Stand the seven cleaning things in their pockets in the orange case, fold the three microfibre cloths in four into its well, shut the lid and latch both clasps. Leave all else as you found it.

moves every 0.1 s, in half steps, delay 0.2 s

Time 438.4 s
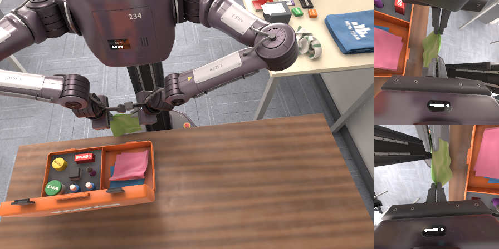C559 R422698376500592538512538408003e353607352 L443697379439576523488462592003e551606370

hold
hold
hold
hold
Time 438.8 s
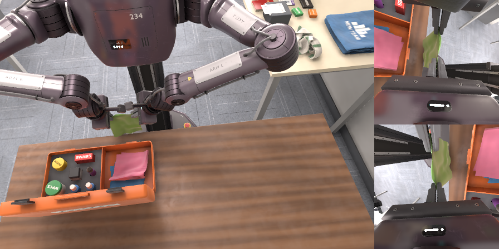C559 R421698376500592538512538408003e353607352 L442697379439576523488462592003e550606369

hold
hold
hold
hold
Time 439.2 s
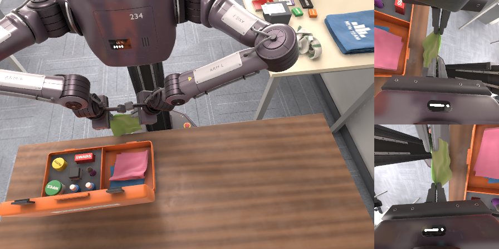C559 R421698376500592538512538408003e353607352 L443697379439576523488462592003e550606369

hold
R501506489498500501500 L501506489498500501500
R502516477496500499500 L502514477496502499500
R502520468494502500500 L504518468494502500500
R502518462492502500500 L504520462492502500500
R505514457491500498500 L505516457492502500500
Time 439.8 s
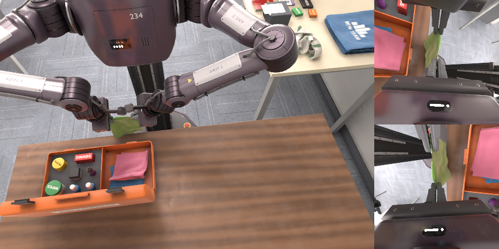C559 R422701373500593537512536408003e353608351 L443699375440577522489464593003e549607368

R506512455491500498500 L506510455494500500500
R506510453492500500500 L508510452494500500500
R507510450494500500500 L507510450491500498500
R507510450494500500500e512494490 L506510453491500498500
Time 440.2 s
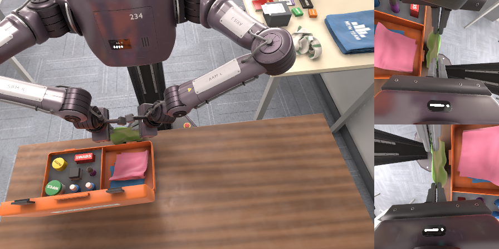C559 R423704362501595531512530405003e355609350 L444703365440578519489469594003e548608367

R506512453492502500500e516494491 L506510453494500500500
R505514459494502500500 L505514457494500500500e487500491
R504516464496500499500 L506516463494500500500
R504516464496500499500 L505518465496500499500
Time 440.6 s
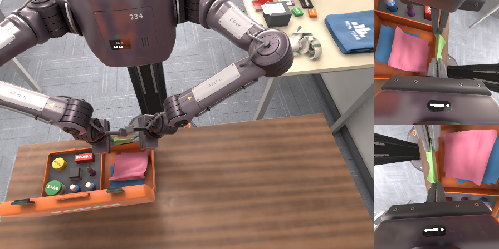C559 R424707351502596526511526404003e358608348 L445706354440579515489474596003e546608366

R504518464494500500500 L504518464496500499500
R503518466494500500500 L505518465496500499500
R504518470494500500500 L505518472494500500500
R505518472494500500500 L505516472494498500500
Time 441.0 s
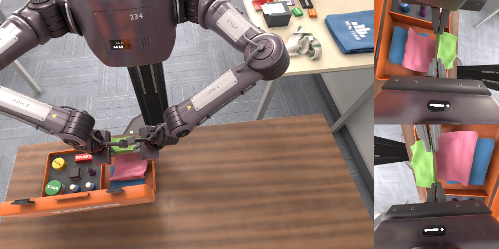C559 R425711343502597523512523403003e361610347 L446710345441580512489477597003e543610364

R503516474494500500500 L505516472494500500500
R503516474494500500500 L503516474494500500500
R503516472494500500500 L503516474494500500500
R505512472493500498500 L505514472491500498500e497522497
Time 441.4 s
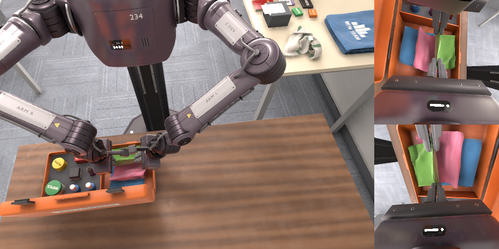C559 R426715336502598519512519402003e364612346 L447714338441580509489481598003e541612363

R505508472491502498500 L505510472491500498500e499522496
R504508476489500499500 L504506476491500498500
R501506481492500500500 L503506481492500500500
R501502489
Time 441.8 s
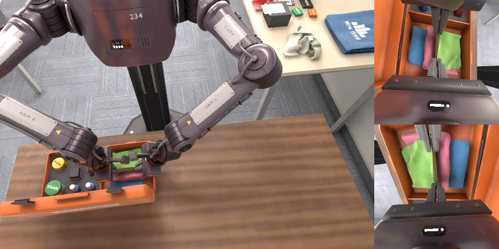C559 R427718329503599514512513402003e365613345 L448717332442581504489487599003e541616363

L501500498
hold
hold
hold
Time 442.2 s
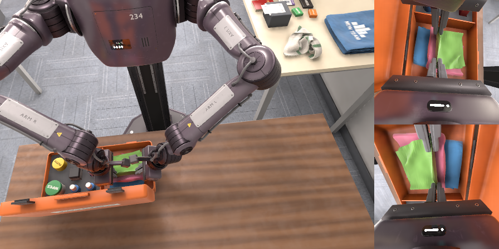C559 R427719327503599511512511401003e365613345 L448718330442581502488490599003e540616362

hold
hold
R501498502499500498523 L501498502500500500523
hold
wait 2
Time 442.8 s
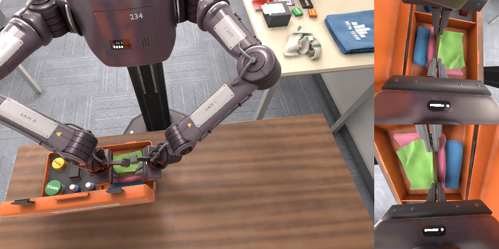C559 R427719327504599511512511401003e365613345 L448718330442581502488489599007e540616362

hold
hold
hold
hold
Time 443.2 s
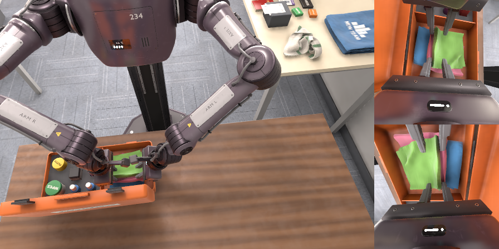C559 R427719327504599511512511401026e365613345 L448718330442581502489490599026e540616362

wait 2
R500488500492500500500 L500488500493500498500
R499476498485500500500 L500474500485500498500
R499462496481500499500 L504462499481500497500
R500452500479500498500e480472512 L510454499481498497500
R502444506e484466511 L523444508487498497500
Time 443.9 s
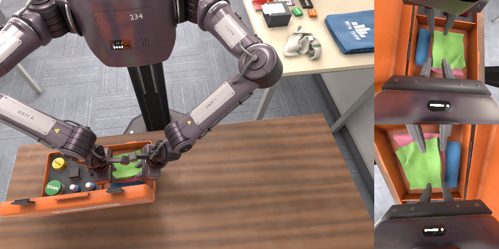C559 R427716326504600504512503401026e362610347 L448714329443582496488497599026e543612364

R506442513494496500506 L540440518
R506450513495488504500 L551454519501498496500
R501464510495480505512 L553472521504494491500
R500474506495474505500 L553482521505490488500
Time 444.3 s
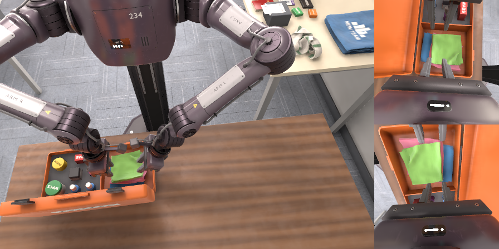C559 R427704328505600494514494401026e359603349 L455702331445582488487505599026e551604370

R497480505493470506507 L555488518507490488500
R498480507491468507500 L555490518506490486500e526490526
R498480507491468507507 L555488520505490486500e526500528
R500480506493468506500 L553488521505488486500
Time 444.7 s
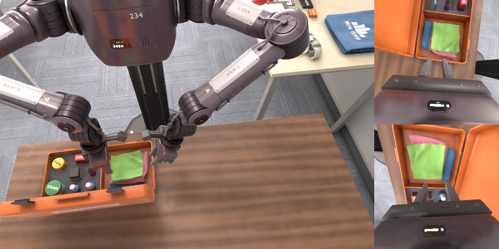C559 R427698329503600490535490407045e359599349 L467699335453587488481503598026e557600377

R500480506494470508507 L555488518505488486500
R500480506491470507500e509476504 L555490518507490488500
R499480504491468507507e504478505 L553488519507490488500
R497478505493468506500 L553488521506490486500
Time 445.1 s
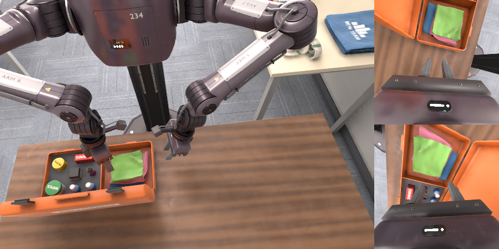C559 R427694330500599485557488419059e360595350 L480696339463592488472501596026e563598384

R498480507493470506504 L553488521505490486500e520502526
R497484505493476506500 L544490517505492488500e518510520
R499486504495480505500 L535492513504494491500e508500512
L519496507e501498504
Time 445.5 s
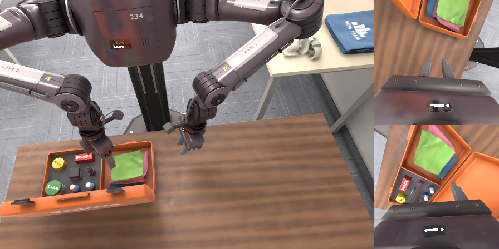C559 R427690331500598479575486435070e360592351 L491694343473596490465500594026e567598390

L505498503501498498500
hold
hold
hold
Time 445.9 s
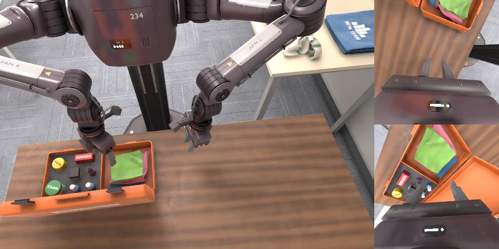C559 R427688331500598478579487441070e360591352 L495693344476597491463500593026e568598391

hold
R504506501498490501500
R508516498499480502504
R510524497499474504500
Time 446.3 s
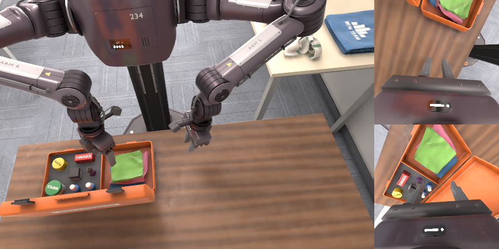C559 R427689331500597478581487443070e360591351 L495693344476597491463500593026e568598391

R513526496498470507506
R515528496498468507500
R515530496498466507509
R513528496498466507500
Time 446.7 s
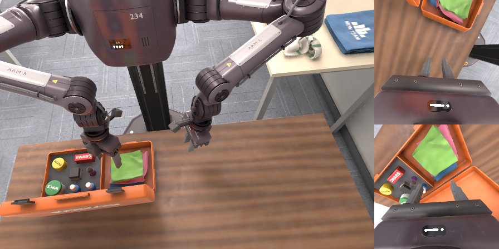C559 R430695329501597477592491463076e364594349 L495693344476597491463500593026e568598391

R513528496498468507500
R513530496499468504500e522508490
R515528496499468504505
R513528496498468507500
